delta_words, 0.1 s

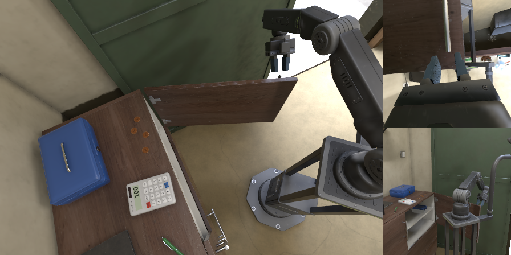R 271 697 536, 5 66 -75, 99 6 12, 32. Camera 860, -11 91 39, 99 12 0

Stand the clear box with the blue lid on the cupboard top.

R left 19 up 34 near 7 tipaway 9 ccw 10 tipleft 7 open 12
